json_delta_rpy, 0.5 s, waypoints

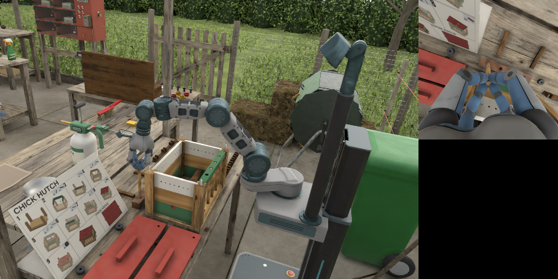R 680 231 210, 11 4 -99, -41 -91 -8, 7, tips 0 -13 156, 13 0 156, 0 14 157, -13 0 156. Base. Camera 57 1245 950, 26 -85 -45, -94 -33 8

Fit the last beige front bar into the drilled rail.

{"arm": {"position": {"x": -0.1, "y": -0.1, "z": 39.7}, "rotation": {"roll": 0.0, "pitch": -0.1, "yaw": 0.0}, "grip": 0.00, "thumb": {"thumb_x": 0.0, "thumb_y": 21.9, "thumb_z": -14.9}, "index": {"index_x": -33.1, "index_y": 0.0, "index_z": -25.1}, "middle": {"middle_x": 0.0, "middle_y": -35.0, "middle_z": -26.5}, "ring": {"ring_x": 32.6, "ring_y": 0.0, "ring_z": -24.2}}, "base": {"forward": -0.2, "left": 0.0, "turn_left": 0.0}}
